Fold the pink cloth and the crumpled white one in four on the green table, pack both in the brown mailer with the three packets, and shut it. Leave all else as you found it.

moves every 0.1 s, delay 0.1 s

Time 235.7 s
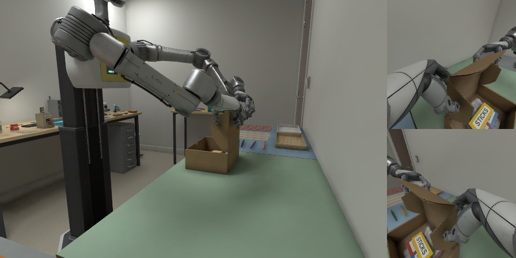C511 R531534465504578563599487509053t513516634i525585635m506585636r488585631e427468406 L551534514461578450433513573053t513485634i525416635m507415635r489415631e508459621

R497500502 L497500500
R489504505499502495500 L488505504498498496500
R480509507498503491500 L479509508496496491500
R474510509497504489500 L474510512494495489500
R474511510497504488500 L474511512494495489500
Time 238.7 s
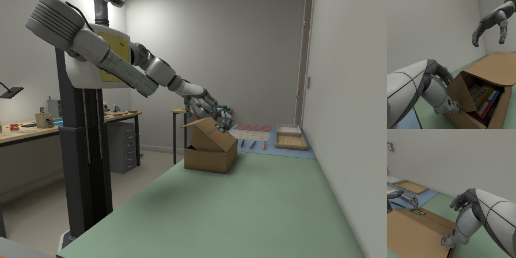C511 R507527478524588541596484477079t511504634i525599636m506599635r488599631e415463399 L531554525493578438443548567051t513483634i525415635m507415635r489415631e480506647

R503494537489506513500
R503494538489506513500
R504497537490505513500e550476544
R504507533492504510500e542488543
R504517528494503507500e533502537 Li500503500
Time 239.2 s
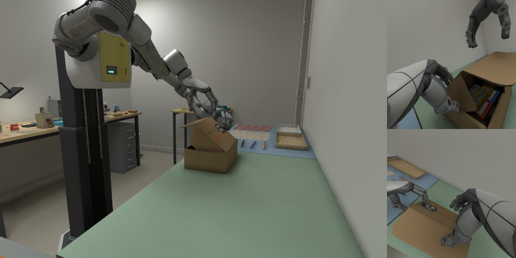C511 R509526499503598519594504467079t511504634i525599636m506599635r488599631e444449418 L531554526493578438443548567052t513483634i525415635m507415635r489415631e480506647

R504525520e522516525
R503525513e513521516
R501516506
Li500504500
hold
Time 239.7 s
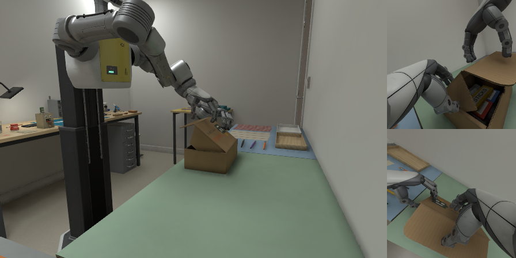C511 R510537507499599515594507465079t511504634i525599636m506599635r488599631e454454430 L531554526493578438443548567052t513483634i525415635m507415635r489415631e479506647

hold
hold
hold
R498499498
hold
hold
